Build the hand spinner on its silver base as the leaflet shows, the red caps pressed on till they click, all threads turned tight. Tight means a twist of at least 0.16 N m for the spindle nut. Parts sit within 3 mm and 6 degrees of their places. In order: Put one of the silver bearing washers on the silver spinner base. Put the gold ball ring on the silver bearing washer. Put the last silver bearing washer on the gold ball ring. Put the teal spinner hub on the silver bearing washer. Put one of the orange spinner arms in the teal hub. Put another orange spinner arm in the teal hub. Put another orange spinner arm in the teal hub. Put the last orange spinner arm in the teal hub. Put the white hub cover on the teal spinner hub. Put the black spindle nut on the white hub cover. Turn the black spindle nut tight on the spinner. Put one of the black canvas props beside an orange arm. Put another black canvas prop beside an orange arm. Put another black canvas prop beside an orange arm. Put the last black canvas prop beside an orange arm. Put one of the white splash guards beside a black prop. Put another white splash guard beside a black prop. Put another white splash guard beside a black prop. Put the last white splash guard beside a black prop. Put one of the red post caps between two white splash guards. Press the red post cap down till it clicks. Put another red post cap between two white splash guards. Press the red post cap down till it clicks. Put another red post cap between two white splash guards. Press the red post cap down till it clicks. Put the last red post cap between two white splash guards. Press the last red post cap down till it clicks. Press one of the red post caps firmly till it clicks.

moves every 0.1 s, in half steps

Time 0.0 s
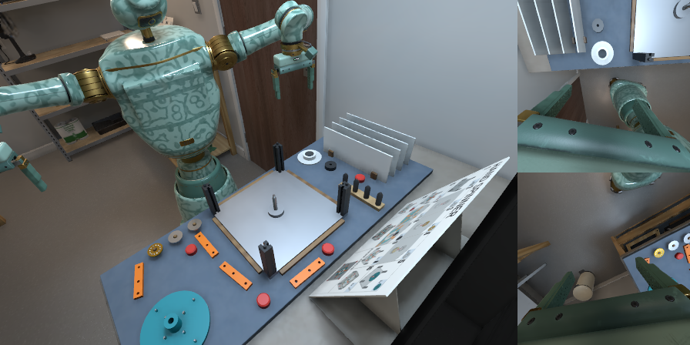C541 R337595357500600499593500537110e292556411 L513599461500600501407500463110e525558531

hold
R499492503 L499492503
R499476503e501484502 L499478503e503502496
R499460503e502470504 L499462503e504496494
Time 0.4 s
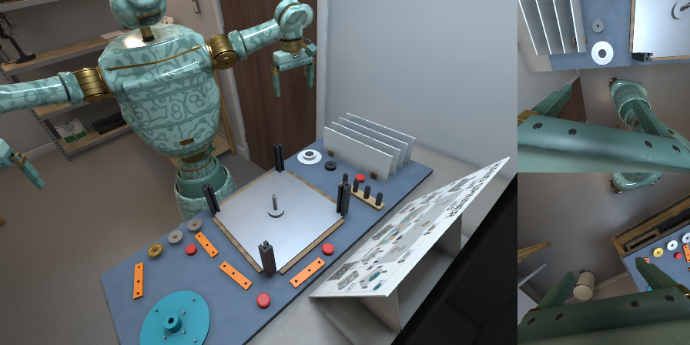C541 R337591357500600499593500537110e292555412 L513596461500600501407500463110e525558530

R501456502e504462505 L499458503e504486494
R501466502e504464505 L501466502e501480497
R499482498e503478501 L502482499e502492495
R499498498 Le502504495
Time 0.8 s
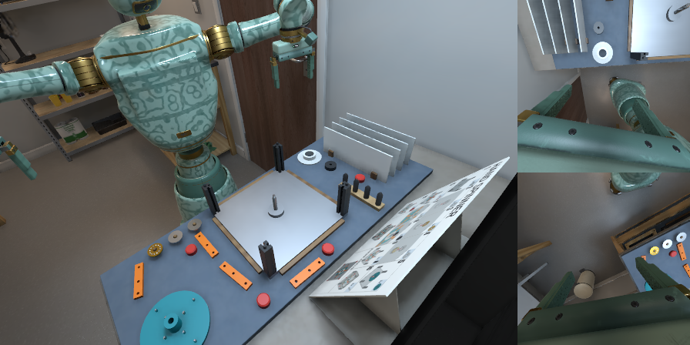C541 R337586358500600500593500537110e293548412 L513590462500600501407500463110e526555529

hold
R500500500
hold
L498498501
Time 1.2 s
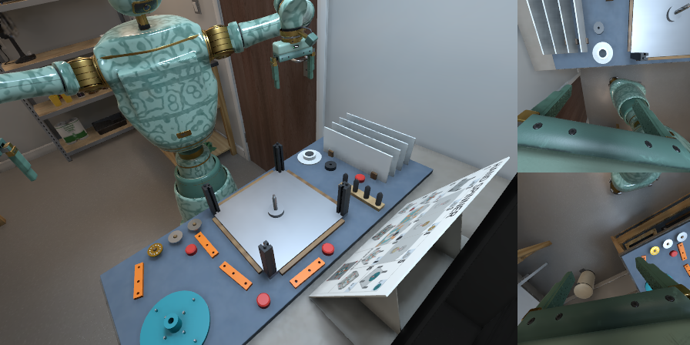C541 R337586357500600500593500537110e293548412 L513590461500600501407500463110e526556529

B501500501
B503500502
B506501505
B509502508
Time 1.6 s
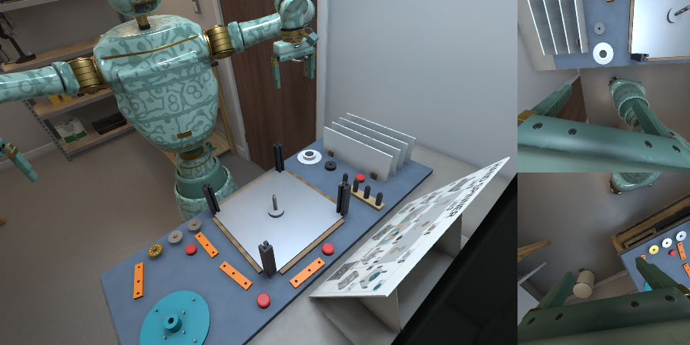C541 R340586355500600499593500538110e294548410 L514590461500600501408500462110e527556529

B513502510
B516502512
B518502515
B520503517
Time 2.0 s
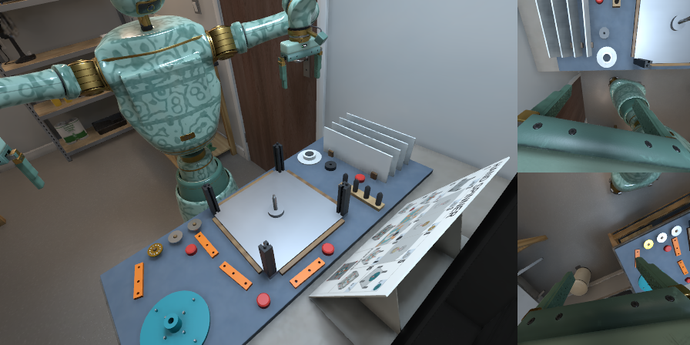C541 R349586348500600499591500542110e301548402 L520590460500600501409500458110e529556528

B523503518
B525504520
B526504521
B527504522
